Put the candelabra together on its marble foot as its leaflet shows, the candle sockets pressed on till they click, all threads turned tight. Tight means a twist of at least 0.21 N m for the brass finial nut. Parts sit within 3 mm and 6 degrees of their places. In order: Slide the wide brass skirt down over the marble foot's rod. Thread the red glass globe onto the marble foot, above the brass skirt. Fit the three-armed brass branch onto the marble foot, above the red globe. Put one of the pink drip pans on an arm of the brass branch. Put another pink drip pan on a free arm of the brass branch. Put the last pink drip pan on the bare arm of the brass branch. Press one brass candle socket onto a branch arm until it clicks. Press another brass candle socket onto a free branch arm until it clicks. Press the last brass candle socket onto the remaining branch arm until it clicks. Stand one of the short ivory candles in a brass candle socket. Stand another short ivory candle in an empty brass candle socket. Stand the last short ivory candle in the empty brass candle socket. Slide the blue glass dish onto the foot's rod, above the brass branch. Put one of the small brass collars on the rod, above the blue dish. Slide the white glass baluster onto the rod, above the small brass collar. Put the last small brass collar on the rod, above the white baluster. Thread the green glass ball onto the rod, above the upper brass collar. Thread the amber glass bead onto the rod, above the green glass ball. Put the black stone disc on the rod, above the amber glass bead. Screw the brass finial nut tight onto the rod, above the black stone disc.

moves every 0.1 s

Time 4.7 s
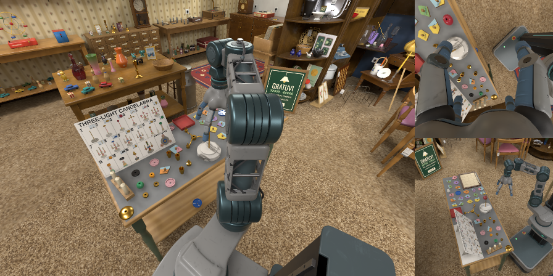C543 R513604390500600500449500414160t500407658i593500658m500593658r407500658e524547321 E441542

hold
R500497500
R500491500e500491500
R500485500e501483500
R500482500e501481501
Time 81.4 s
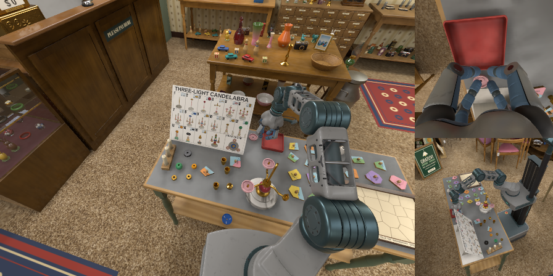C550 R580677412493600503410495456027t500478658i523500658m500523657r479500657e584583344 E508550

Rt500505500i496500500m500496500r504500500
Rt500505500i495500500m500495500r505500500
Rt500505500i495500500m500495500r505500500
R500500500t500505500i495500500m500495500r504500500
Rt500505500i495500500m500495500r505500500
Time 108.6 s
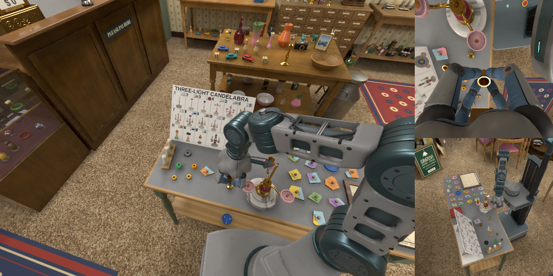C550 R525643329500600501414500449019t500481656i519500657m500519657r481500657e576546283 E508550

R542485468499512499500
R545485474499512499500
R548485482499511500500
R551485490499511500500
R552486499499512499500
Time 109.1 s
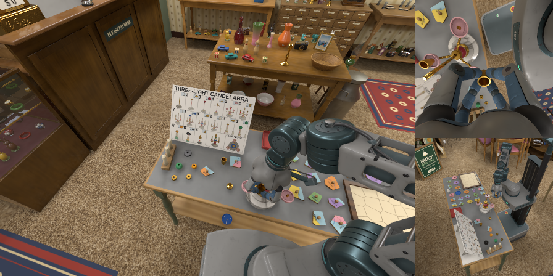C550 R551634315499600501404499471019t500482656i519500657m500519657r481500657e593545261 E508550

R552488505499512499500
R552495509499512499500
R550503510500512499500
R539515508500510499500
R526524506500509499500
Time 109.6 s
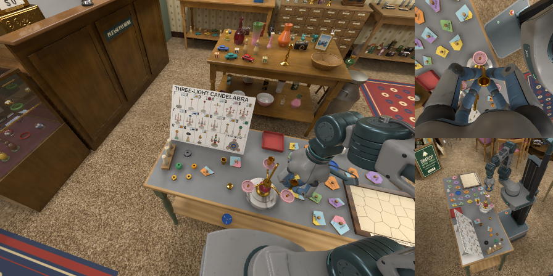C550 R576634319499600500400499491019t500482656i519500657m500519657r481500657e592545253 E508550

R514524503500507499500
R506518502500504499500
R501509500
R500503500
R500500500
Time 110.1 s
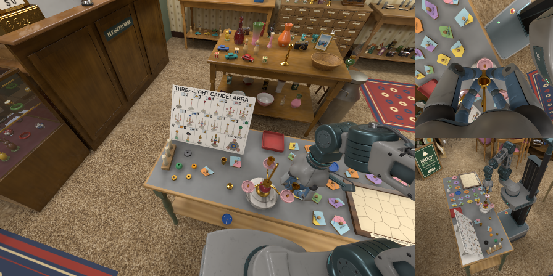C550 R580642320500600499400500498019t500482656i519500657m500519657r481500657e591545256 E508550

hold
R500501500t500524485m500460469r542500467
R499506499501501500500
R498512498
R499515499
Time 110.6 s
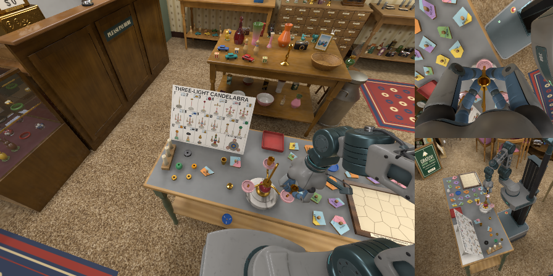C550 R579644320500600500400500499019t500481656i519500657m500519657r481500657e591545257 E508550

R499515500
R500513500
R500511499
R500509499
R500508500
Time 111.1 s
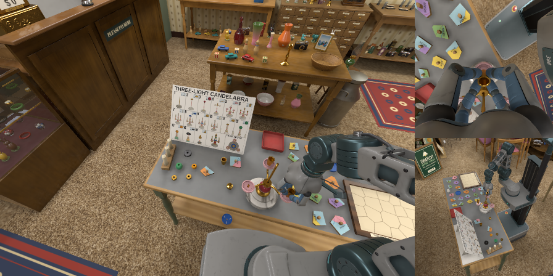C550 R579651319500600500400500499019t500481656i519500657m500519656r481500657e590545261 E508550

R500505500
hold
hold
R500504500
R500508499
R501510499
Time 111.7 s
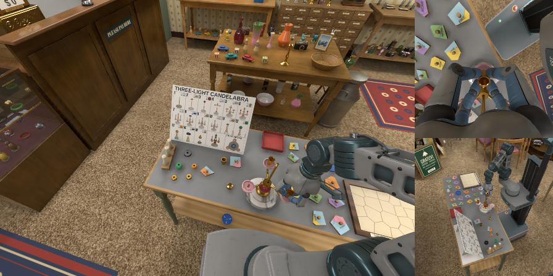C550 R579654319500600500400500499018t500481656i519500657m500519656r481500657e590545263 E508550

R501510499
R500513498e495503507
R501514498t500525484m500461471r541500469e494503507
R500514498e496503508
hold
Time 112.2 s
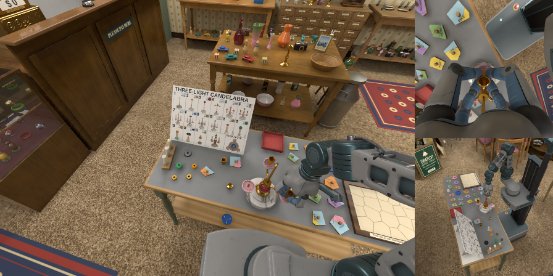C550 R580656320500600502400500499018t500481655i519500657m500518656r482500657e589545264 E508550

hold
hold
hold
R500505499t500524486i461500472m500464474r539500472
R500498500t500519490i468500479m500471481r532500479
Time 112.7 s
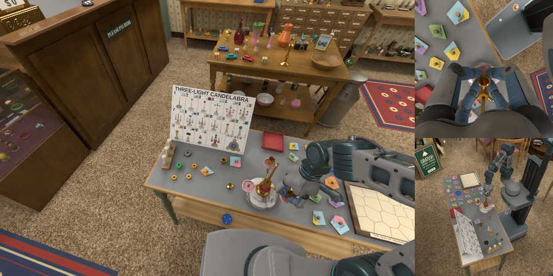C550 R579655319500600501400500499018t500481655i519500657m500519656r481500657e589545263 E508550

R500493502t500516492i472500483m500475485r528500483
R500488502t500514494i475500486m500478488r525500486
R500491501t500512495i478500488m500481490r523500488
Rt500511495i480500489m500482490r522500488
Rt500510496i481500491m500483491r521500489
Rt500509495i483500491m500484491r520500489
Rt500507497i487500494m500488494r515500493
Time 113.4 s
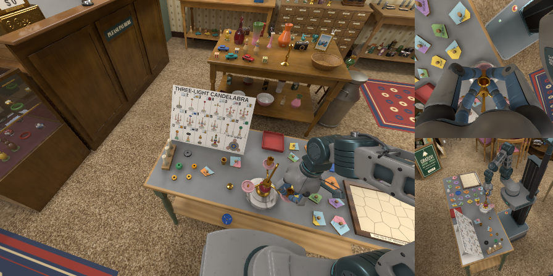C550 R579652320500600500400500499020t500481656i519500657m500520657r480500658e589545261 E508550

R503502499t500502499i495500498m500496498r505500498
R504506499t500499500i501500500m500501500r499500500
Rt500497500i503500500m500503500r497500500
Rt500495500i505500500m500505500r495500500
Rt500484501i516500500m500514500r484500499
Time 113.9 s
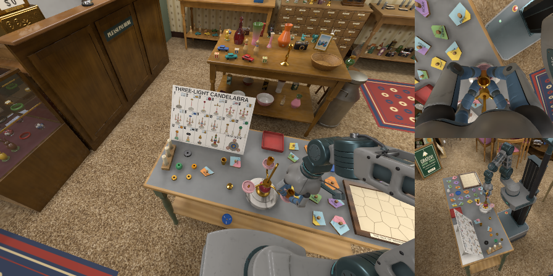C550 R580654320500600500400500499027t500477656i522500657m500523657r477500658e589545262 E508550

R500499500t500488501i514500500r487500499
R500492500i509500500m500509500r491500499
R499482500500501500500t500498500m500503500
R499472500500507500500
R500466502499514500500
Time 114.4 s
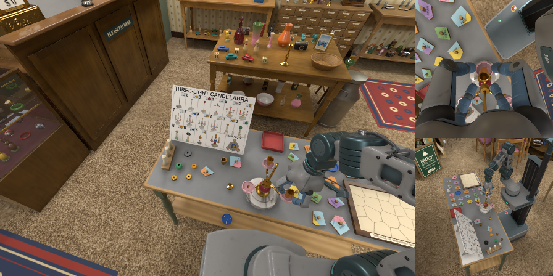C550 R580647320500600501400500503051t500465657i535500658m500535657r464500657e589545258 E508550

R500462506499518500500
R500462510500519500500
R501465516500519500500
R501469522499519500500
R501479531499519500500
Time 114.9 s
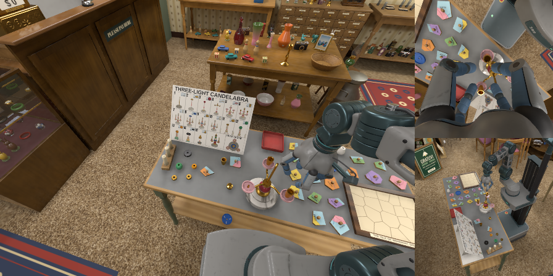C550 R580628326500600500407500536051t500465657i535500658m500535657r464500657e590545257 E508550

R501489537500519500500
R502499539500520500500
R502507540500520500500
R501513539500519500500
R501516537501519500500
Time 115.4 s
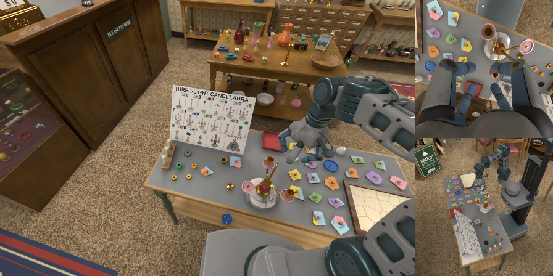C550 R581628346500600499426500567051t500465657i535500658m500535657r464500657e588546277 E508550

R499518536501519500500
R497520535501519500500e497513536
R493521534501519500500
R490522531501519499500
R485523529501519499500
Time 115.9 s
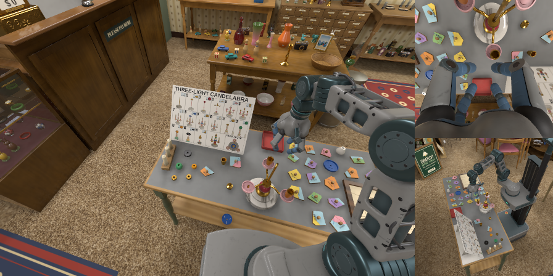C550 R578638364500600499454501589051t500465657i535500658m500535657r464500657e586552296 E508550

R480524526501519500500
R476523521501518500500
R473522517501518500500
R469522514501519500500
R467521509501519500500
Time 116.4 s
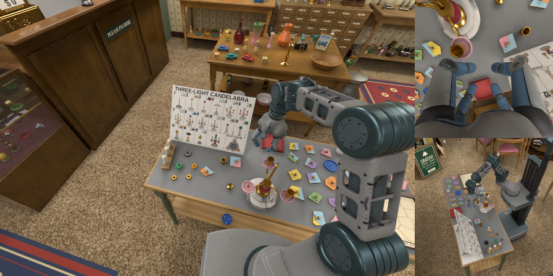C550 R565650375500600500487500599051t500465657i535500658m500535657r464500657e579558310 E508550

R466520505501519500500
R465519502500519500500
R465518500500519501500
R464518499501519501500e484510507
R465519498501519500500
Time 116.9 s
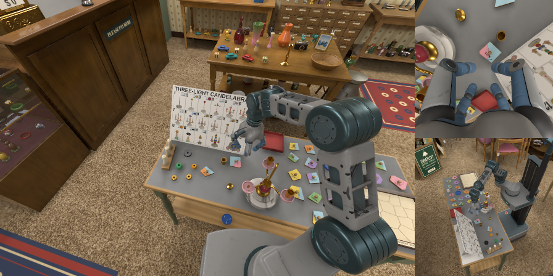C550 R546661376500600500522500597051t500465657i535500658m500535657r464500657e570562316 E508550

R466519498500519500500
R465520499500518501500
R466521499500518501500
R470522499501518500500
R476522499501516500500
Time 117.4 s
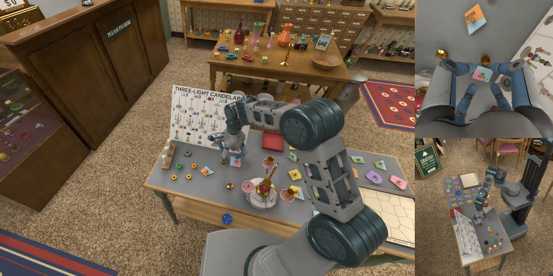C550 R529672375500600500554500584051t500465657i535500658m500535657r464500657e559568323 E508550

R484518500500512500500
R492513500500508501500
R497508500
hold
hold
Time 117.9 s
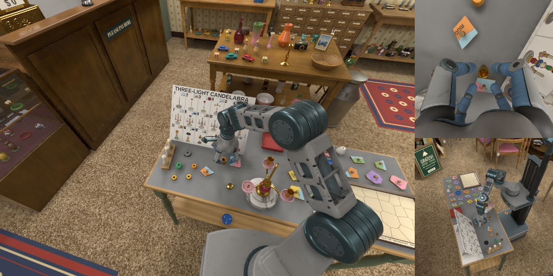C550 R524678375500600500564500576051t500465657i535500658m500535657r464500657e555571325 E508550

R500499500500500500500
R500501500t500504500i495500500m500496500r505500500
R500508500
R499516500t500504500i494500500m500496500r505500500
R499518500t500504500i494500500m500496500r505500500
R500514500t500504500i495500500m500496500r505500500
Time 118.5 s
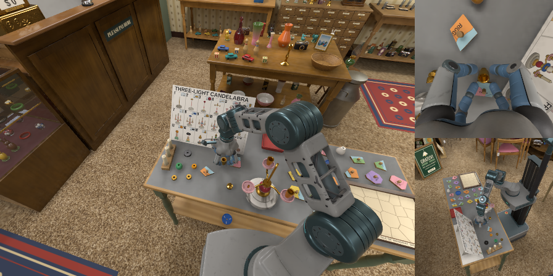C550 R524683375500600500564500576042t500470657i529500658m500531657r470500657e554573327 E508550

R501508500t500504500i494500500m500496500r505500500
Rt500504500i494500500m500496500r505500500
Rt500504500i494500500m500496500r505500500
Rt500504500i494500500m500496500r505500500
R500500500t500504500i494500500m500496500r505500500
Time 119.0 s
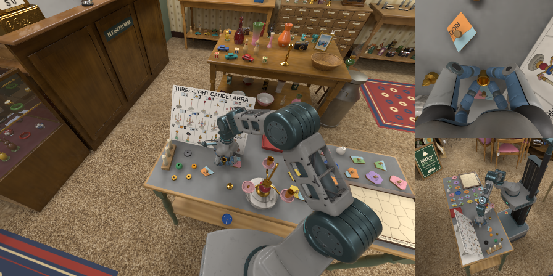C550 R524685375500600500564500576030t500476657i520500658m500525657r477500657e554574328 E508550

Rt500504500i499500499m500496500r505500500
Rt500504500i500500499m500496500r500500499
Rt500499500m500496500r500500499
Rt500499500m500498500
R500499500t500511495i482500492m500485493r519500492
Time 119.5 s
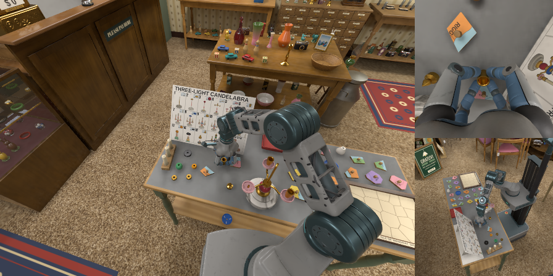C550 R524685375500600500564500576024t500478657i520500658m500521658r478500657e554574328 E508550

R500493500t500522488i468500480m500470481r533500481
R500484499t500521488i468500479m500470480r533500480
R503473493500498500500t500520489i469500480e508486486
R506465486500497500500m500471481e512482478
R510461476500496500500t500521489i467500479m500469480r533500479
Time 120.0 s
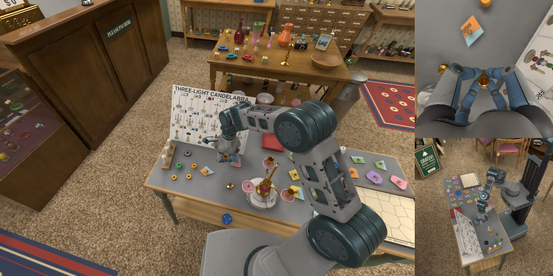C550 R525673371500600501562500578019t500481656i518500657m500519657r480500657e557569322 E508550

R514462469500496500500t500523487i464500475m500466476r537500475
R516465464499496499500t500526484i461500471m500462472r540500471
R517467461499496499500t500527483i459500469m500461470r542500469
R518470459499496500500
R519472457499495500500
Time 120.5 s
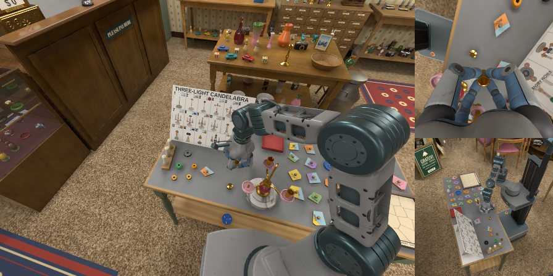C550 R533657353500600501557499582018t500481656i518500657m500519656r480500657e568555301 E508550

R519474457499495500500
R518475458499496499500
R516477462499496499500
R514480467499497500500
R511486476499498500500
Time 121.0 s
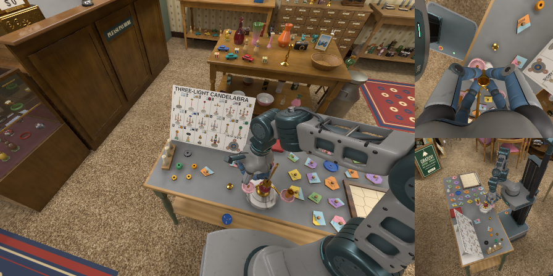C550 R543643332500600501550499587018t500481656i518500657m500519656r480500657e580547280 E508550

R507491484
R503495493
R501498498499499500500t500522487i465501475m500467477r536501475
R500500500t500519490i470501480m500472482r532501480
Ri469501480r532501480
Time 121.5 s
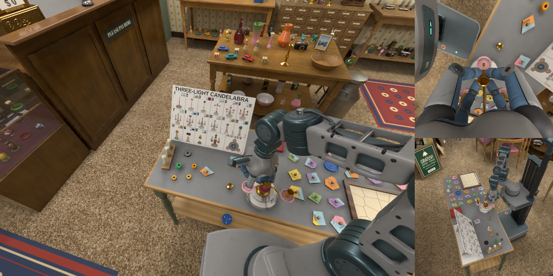C550 R544641329500600500549500587019t500481656i518500657m500519657r480500657e583546275 E508550

R499501500i469501480r532501480
R498506500
R497512500
R497516500
R499517500
